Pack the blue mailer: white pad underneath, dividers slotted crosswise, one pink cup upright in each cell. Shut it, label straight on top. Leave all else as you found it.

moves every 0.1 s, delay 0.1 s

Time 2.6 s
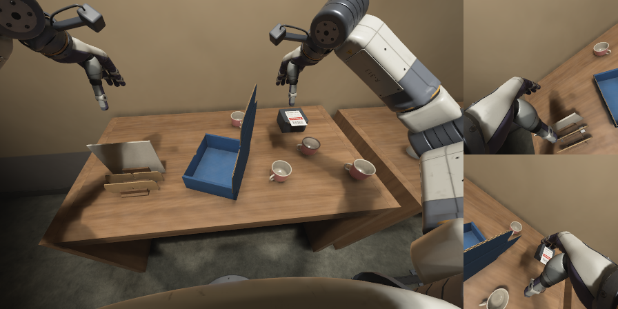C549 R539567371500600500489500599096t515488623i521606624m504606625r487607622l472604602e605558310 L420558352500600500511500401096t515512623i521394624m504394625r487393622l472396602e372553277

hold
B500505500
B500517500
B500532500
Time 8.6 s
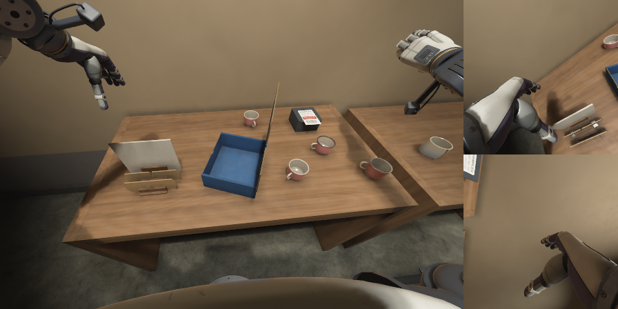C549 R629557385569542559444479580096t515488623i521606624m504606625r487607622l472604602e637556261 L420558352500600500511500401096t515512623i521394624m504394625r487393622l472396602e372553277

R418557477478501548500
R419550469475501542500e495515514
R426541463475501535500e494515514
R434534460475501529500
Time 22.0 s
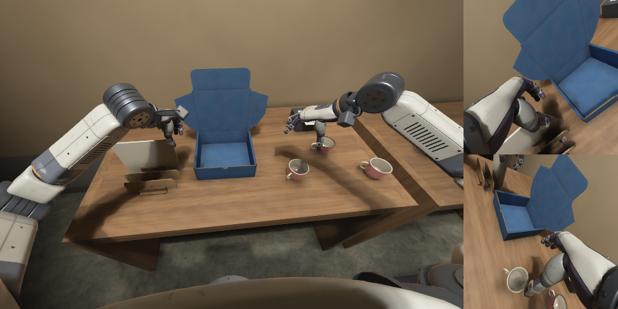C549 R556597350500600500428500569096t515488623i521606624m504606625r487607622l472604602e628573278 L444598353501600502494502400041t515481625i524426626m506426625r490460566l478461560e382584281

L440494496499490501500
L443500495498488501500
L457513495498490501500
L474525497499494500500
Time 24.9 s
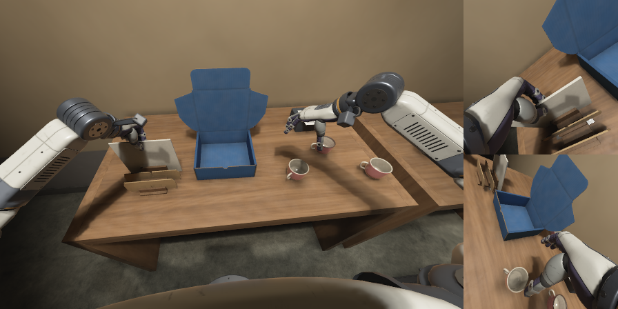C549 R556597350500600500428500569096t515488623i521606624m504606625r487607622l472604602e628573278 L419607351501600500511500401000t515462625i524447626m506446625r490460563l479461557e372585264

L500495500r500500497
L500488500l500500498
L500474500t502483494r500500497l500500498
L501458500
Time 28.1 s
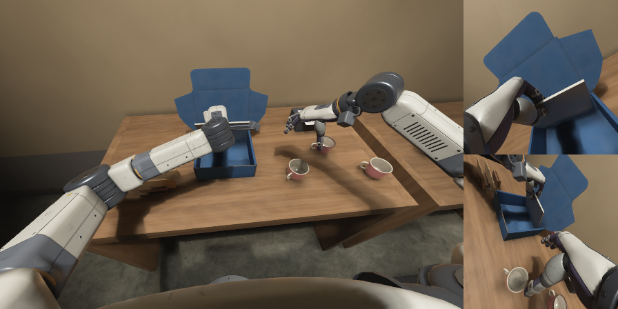C549 R556597350500600500428500569096t515488623i521606624m504606625r487607622l472604602e628573278 L489609374498585553516553417000t514462624i524448626m506446625r490458556l478458551e416596298

L502534473523500501500e491528476
L502524478519500501500
L501515485513500501500
L500507494507500501500
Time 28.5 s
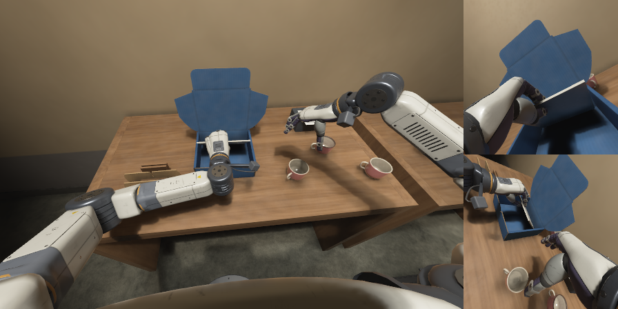C549 R556597350500600500428500569096t515488623i521606624m504606625r487607622l472604602e628573278 L489619366497568573515573433000t514462624i524448626m506446625r490458556l478458551e414605290

L500503498
hold
hold
hold
L500499501496501500500t502492498i498505498m500503499
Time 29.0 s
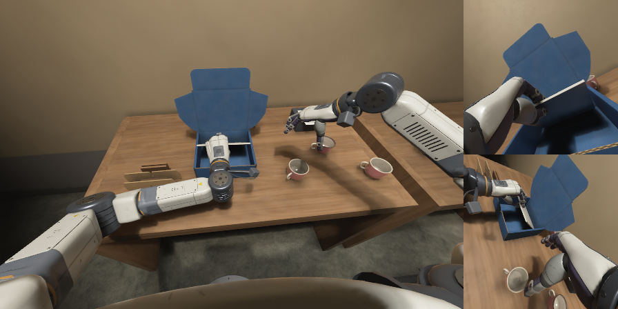C549 R556597350500600500428500569096t515488623i521606624m504606625r487607622l472604602e628573278 L489620365497566575514574435000t514462624i524448626m506446625r490458556l478458551e414606289

L500500503491501500500t499500500i500501500m500501500
L500500505485501500500t500502500i500498500m500498500
L501500505481502500500t500503500i500496500m500496500e500489509
L500500506479503500500t501509499i501485500m500489500r500501502l500501501e500485512
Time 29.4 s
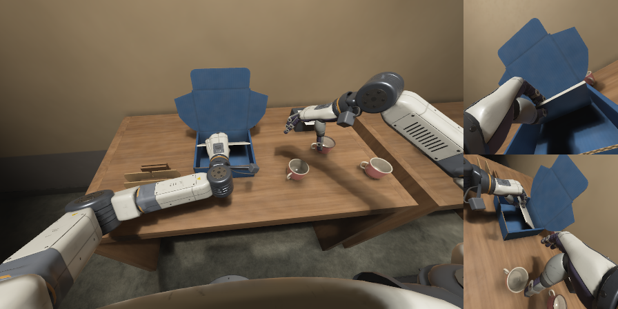C549 R556597350500600500428500569096t515488623i521606624m504606625r487607622l472604602e628573278 L489620366498577564514564424004t514465625i524448626m506445625r490458556l478458551e414603291

L500501506479503501500t501522499i502468498m500478500r500503503l501502505
L501500506479503501500t501531499i500465498m500474501r500501506l500501504
L501501505480503502500t500528500i498475499m500474501r500501504l501502504
L500506503481503502500t500516500i499486500m500482500l501501504
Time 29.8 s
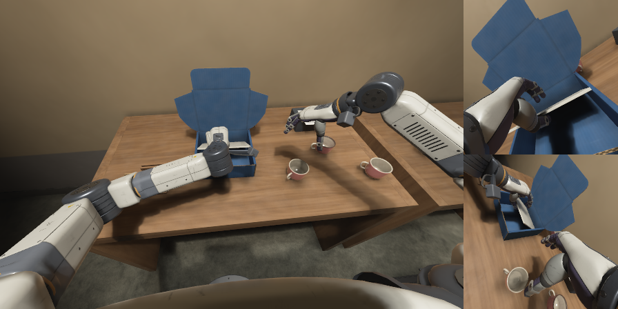C549 R556597350500600500428500569096t515488623i521606624m504606625r487607622l472604602e628573278 L490621367499592539509539409060t515492625i525414626m506419626r490460561l478460555e415598296

L500512499482502501500r500500502l501501504
L501518495484501500500r500500502
L501522492486500499500r500500502e504501501
L500523491488500499500r500500502
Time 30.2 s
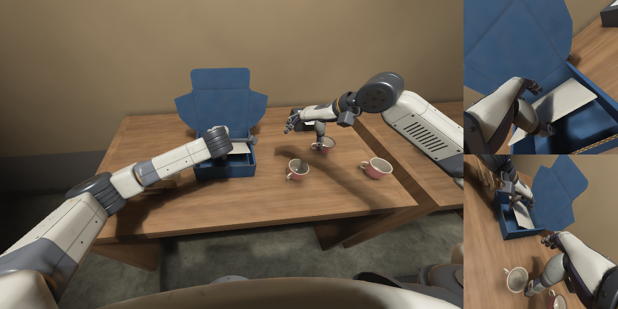C549 R556597350500600500428500569096t515488623i521606624m504606625r487607622l472604602e628573278 L490627366499599516507516402082t515502625i524405626m506406626r490460564l479461559e417597297

L500523492489500499500r500500502
L501521493492500500500
L501519494494500500500
L501513494
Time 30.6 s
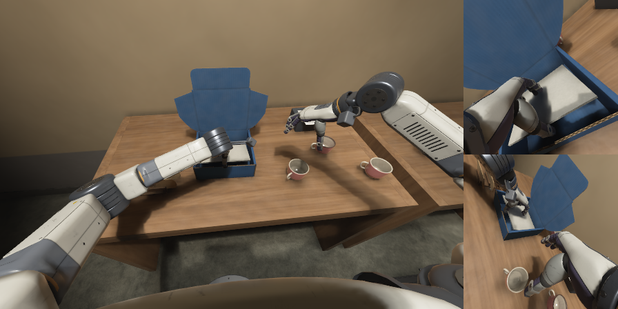C549 R556597350500600500428500569096t515488623i521606624m504606625r487607622l472604602e628573278 L490636362500600503507503400082t515502625i524405626m506406626r490460566l479461559e419599296

L500508495498500500500
hold
L500500499
L500492500t500498500
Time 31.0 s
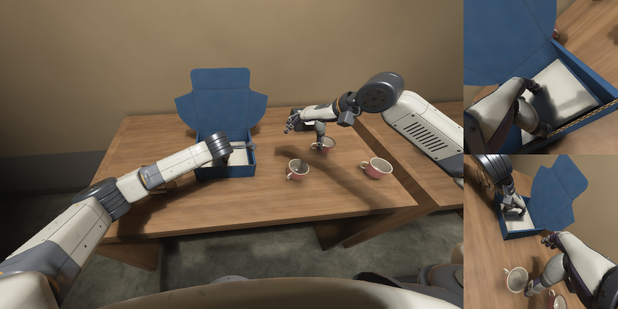C549 R556597350500600500428500569096t515488623i521606624m504606625r487607622l472604602e628573278 L490639360500600500507500400082t515502625i524405626m506406626r490460566l479461559e419600296

L500483500
L500469501t500499500
L500461501e499482511
L500464501
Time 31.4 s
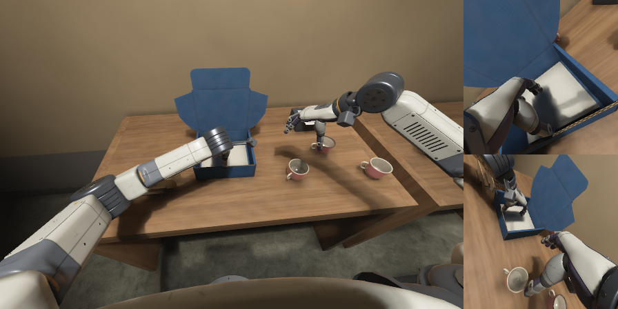C549 R556597350500600500428500569096t515488623i521606624m504606625r487607622l472604602e628573278 L490630360500600500507500400080t515500625i524405626m506406626r490460566l479461559e418596299

L500476501
L500488500
hold
hold
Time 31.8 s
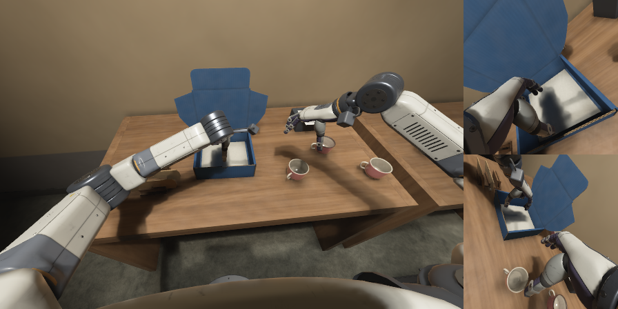C549 R556597350500600500428500569096t515488623i521606624m504606625r487607622l472604602e628573278 L490621360500600500507500400080t515501625i524405626m506406626r490460566l479461559e419593300

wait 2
Ri501500500r500492501l500499501
Ri502500500m501500500r500462496l502480507
Rm502500500r502438471l505448498
Ri502500500r502449450l507439471
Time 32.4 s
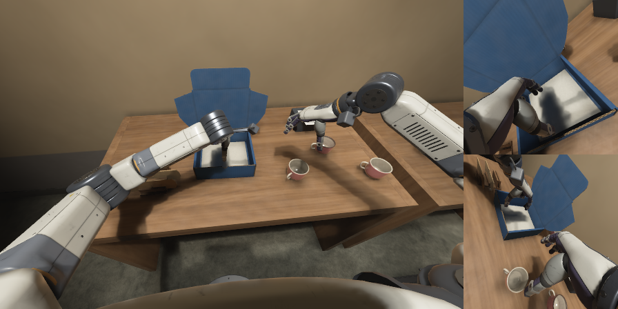C549 R556597350500600500428500569096t515488623i523605624m505606625r487563614l474577609e628573278 L490621360500600500507500400080t515501625i524405626m506406626r490460566l479461559e419593300

Rr503477453l505462452
Rl502489465
Rl500500487
Rr500500498l501500498
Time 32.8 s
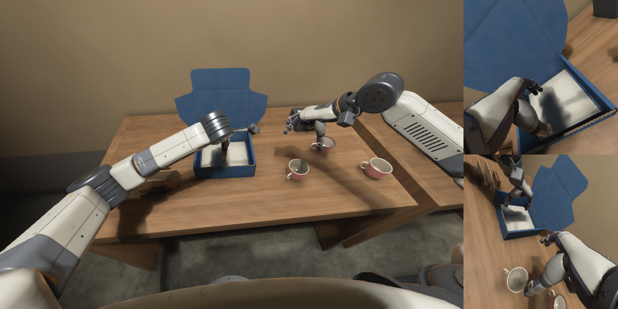C549 R556597350500600500428500569096t515488623i524605624m506606625r490540568l479539563e628573278 L490622360500600500507500400080t515501625i524405626m506406626r490460566l479461559e419593300

R497501500499501500500t500511501i500485501m500488500r500500499l500500496 L495500500t500489500i500511500m500511500
R491502500497503500500t500512501 L487499498500502500500
R479505499493506500500t500514501i500488500m500488500r500500499 L473499495500504500500t500490500i500510500m500512500
R465508498489510500500t500512500i500489500m500488500 L456499491500506499500t500491500i500511500m500512500
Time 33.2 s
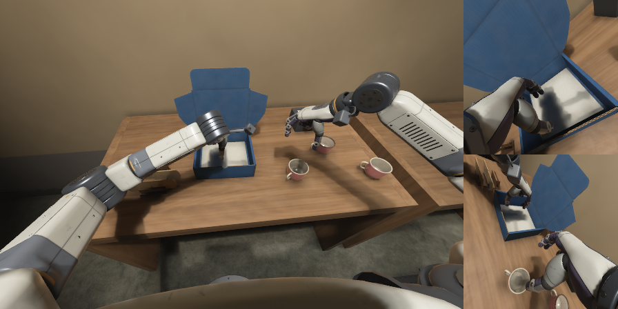C549 R552598350500600495431503572077t515500624i524590625m506594625r490540566l478539560e625575282 L485621360500600500504500400059t515490625i524416626m506417626r490460566l479461559e413593298

R452511498484514501500t500512500i500488500m500488500 L442500489500508499500t500491500i500511500m500512500e444496472
R443513497481517502500t500512500i500489500m500488500 L435500487500509500500t500491500i500512500m500511500e439491466
R440514497480519502500t500511500i500488500m500488500 L435499487500509500500t500491500i500506500m500506500
R440515496480520503500t500510500i500490500m500488500 L435498487500509500500t500499499i500503499m500502499
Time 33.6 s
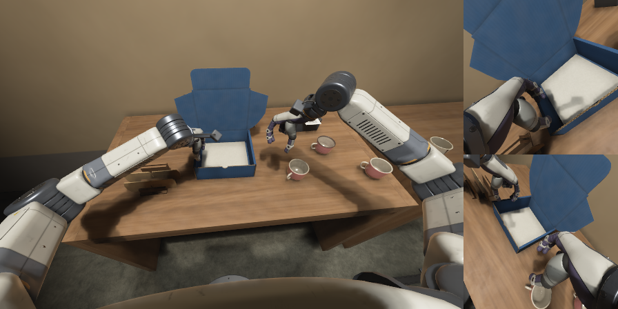C549 R531603347494596471448522583046t515515625i524575626m506578625r490540566l478539559e610583298 L461621354500600500493500400034t515479625i524430626m506431626r490460566l479461559e390591285

R441515496481521505500t500509500i500494500m500495500 L435499486499509500500t500493498i499506498m500505498r500500499l500499499
R441515496483521505500t500503500i500497500m501495500 L435499486499509500500t500498500i500502500m500502500r500499500l500499500
R440515496487519505500t500503500m501496500 L434499487500509500500t500492499i500504500m500503499r500500499l500500499
R439514495492516504500t500503499i500497499m500497499 L434498487500509500500t501489498i499505499m500504499r500500497l500500497e463470451
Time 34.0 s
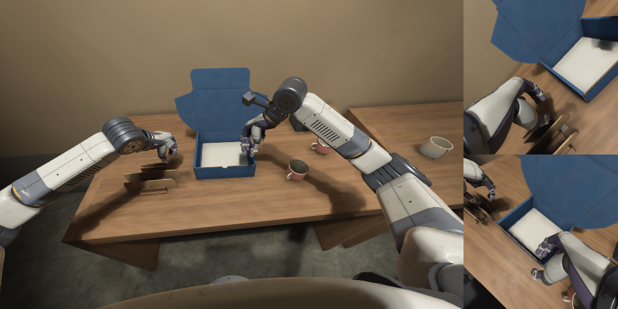C549 R506609345477585453470540587032t515522625i524569626m507570626r490540566l478539559e591590308 L434620349500600500480500402026t515474624i524434625m506434625r490460565l479461559e372583265

R439514495497513501500t501512497i499494498m499495498r500500498l501501498 L434499487500509500500t500501500i500498500m500498500r500500501l500500501e470469454
R439513496502510499500t500503500i500499500m500498500r499500500l500501500 L435499487500509500500m500496501
R438513497508507496500t500506499i499498500m500496500r500500498l500500499 L435499487500509500500r500500502l500500502
R438512497513503493500t499495501i500504501m500502501r500500501l500500501 L438499487500509499500
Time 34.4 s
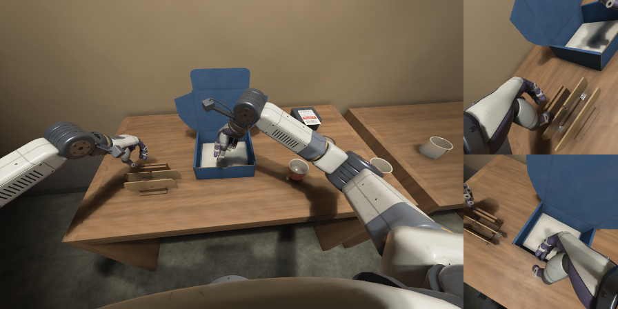C549 R480615343471586458484539591021t515529623i523565625m506566625r490540565l478539559e572594314 L407620343500600500467500405027t515474624i524432625m506432625r490460566l478461560e361572247

R437512497517500489500 L448499489500508500500
R435512496520499487500 L463499493500505500500
R437512496522499485500e431481507 L480500496500503500500
R439514497522500485500e431470505 L492501498
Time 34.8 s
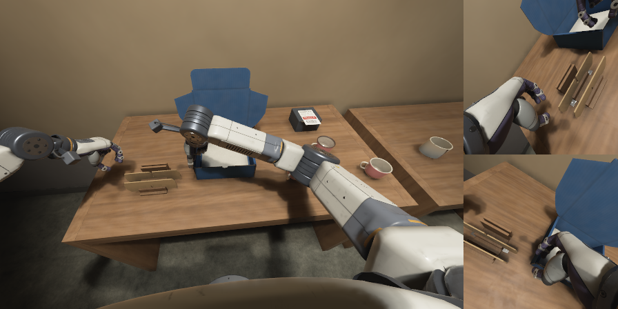C549 R455620343488598482488517598028t515525624i523568625m506568625r490540566l479539559e545589318 L391620340501600500460500408028t515475624i524432625m506432625r490460566l478461560e359566239

R452520498518501488500e444468502
R472529499511501493500e466485497
R489532500505500497500e484502495
R498528501
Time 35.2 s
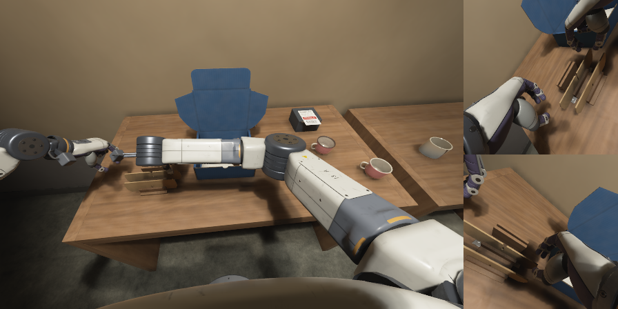C549 R442630343500600500490500599028t515525624i523569625m506568625r490540566l479539559e529582317 L391620340500600500460500409028t515475624i524432625m506432625r490460566l478461560e359566239

R500518501500500500500 L501499501
R500509500
hold
hold
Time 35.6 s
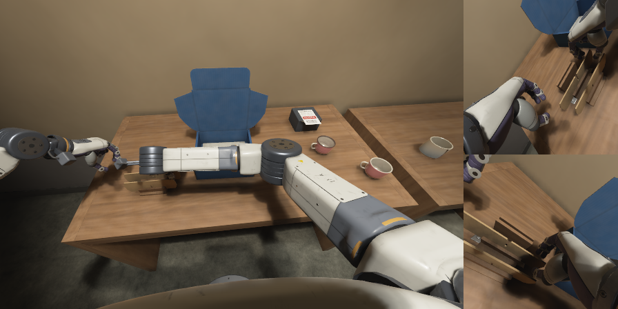C549 R441635343500600500490500599028t515525624i523569625m506568625r490540566l479539559e528584316 L391620340500600500460500408028t515475624i524432625m506432625r490460566l478461560e359566239

hold
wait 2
Rt500504500i500495500m500495500
hold
Rt500504500i500495500m500495500
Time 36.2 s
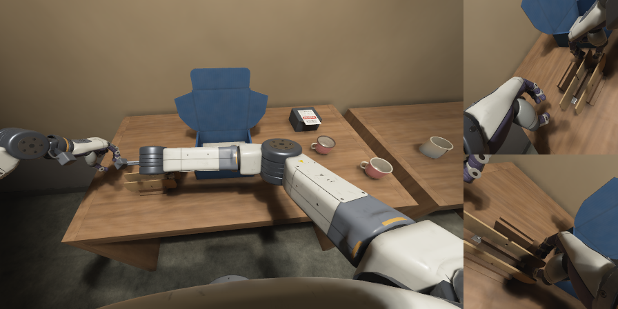C549 R442635343500600500490500599022t515528624i524565625m506564625r490540566l479539559e528584316 L391620340500600500460500408028t515475624i524432625m506432625r490460566l478461560e359566239

Rt500503500i500495500m500495500
Rt500503500i500495500m500495500
Rt500503500i500495500m500495500
Rt500503500i500494500m500495500
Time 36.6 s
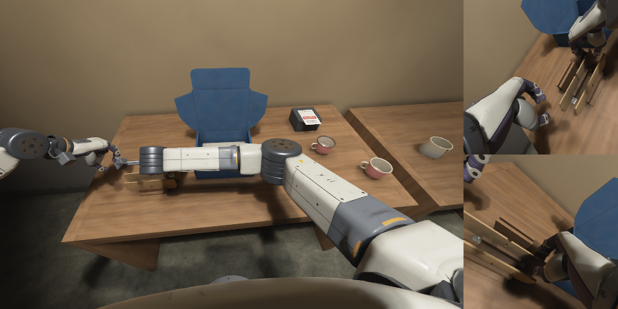C549 R442635343500600500490500599012t515532624i524559626m506558625r490540566l479539559e528584316 L391620340500600500460500408028t515475624i524432625m506432625r490460566l478461560e359566239

Rt500504500i500494500m500495500
Ri500494500m500495500
Rt500501500i500498499m500499499
Rt500505499i499496499m500497499r500500499l500500499
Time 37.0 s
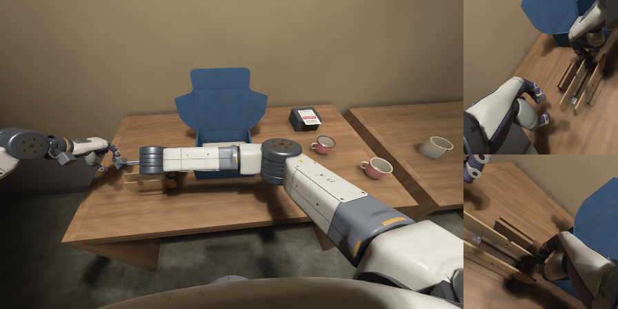C549 R442635343500600500490500599003t515535624i524552626m506553625r490540566l479539559e528584316 L391620340500600500460500408028t515475624i524432625m506432625r490460566l478461560e359566239

Rt500504500i500498500m500498500r500500501l501500500
Rt500500501i500499500m500500501
Rt501503499i500498499m500499499r500500499
Rt501508497i499497498m500497498r500500497l500500498
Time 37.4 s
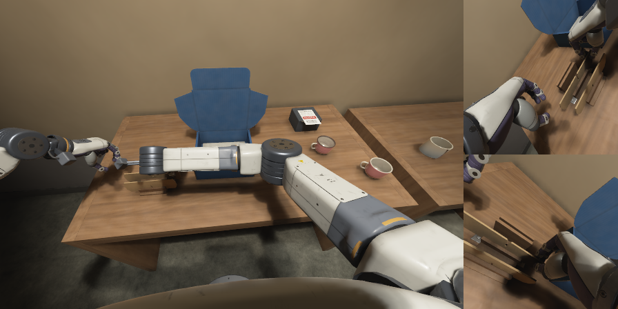C549 R442635343500600500490500599001t515536625i524552625m506552625r490540566l479539559e528584316 L391620340500600500460500408028t515475624i524432625m506432625r490460566l478461560e359566239

Rt501511496i499495498m500496497
R500496500r500500497l500500497
R500488500i498494498m500496498r500500497
R500474500r500500497l501501498
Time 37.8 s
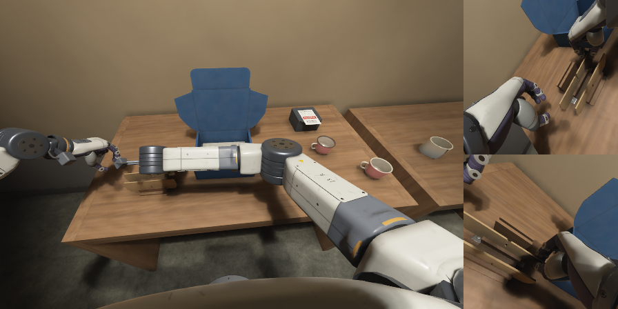C549 R442633343500600500490500599000t515538624i524551625m507552624r490540562l479539556e528584317 L391620340500600500460500408028t515475624i524432625m506432625r490460566l478461560e359566239

R500458500r500500497l501501498e500472510
R507449503r500500497l500501498e507459515
R520450509e519452518
R535465515501501500500r500501497l500500498e535466516 L503501499500498501500
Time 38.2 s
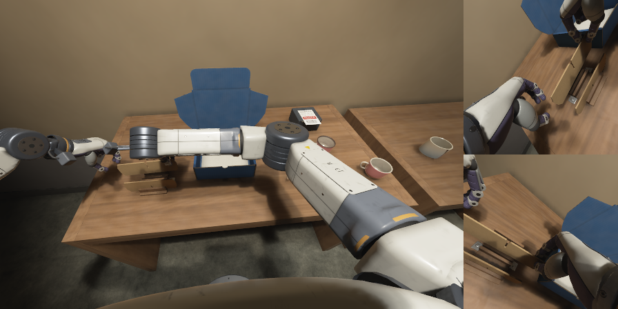C549 R445615344500600500490500599000t515538624i523551625m507552624r490540559l479541554e532570322 L391620340500600500460500408028t515475624i524432625m506432625r490460566l478461560e359566239

R548484521e547485512 L509501497500495502500
R550498521e549499507 L515502494501492504500
R542502517500501500500r499501499l500501499e541502503 L519502492501489505500
R532502513e532502501 L521503491502487505500
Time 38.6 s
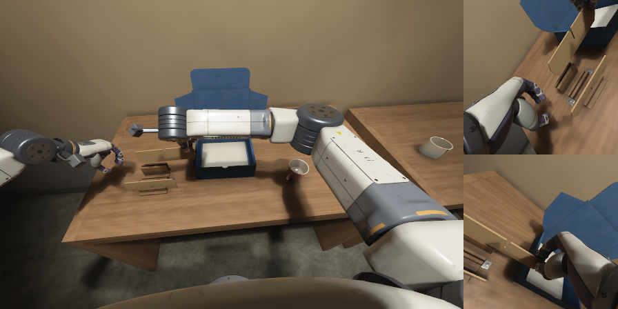C549 R463611352499600501491499600000t515538624i523551625m507552624r490541557l479541552e549566325 L395621338496600501470499405028t515475624i524432625m506432625r490460566l478461560e358566238

R528502512e529501500 L521503490502487504500
R534503515501501500500r500502499e533505498 L528505488501483506500
R546503520e544507495 L540506484500476510500
R556504524501501500500e551505492 L542513485501476510500
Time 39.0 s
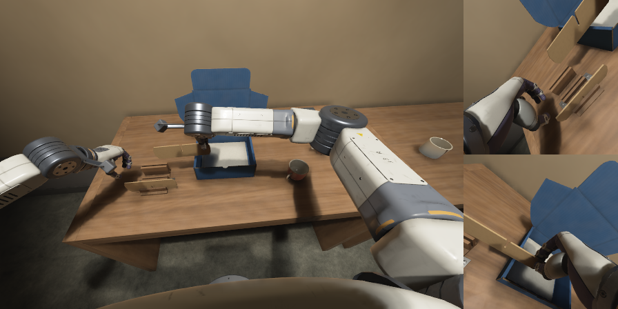C549 R478612359499600503492497600000t515538624i523551625m507552624r490543556l478542551e564568325 L407623333486599500494499400028t515475624i524432625m506432625r490460566l478461560e361571243

R560504526501501500500e554500489 L530524491501482507500
R557503525501501500500e550498487 L514532495500490504500
R554503523501501500500e546498485 L504530497
R545502519501501500500 L500520499
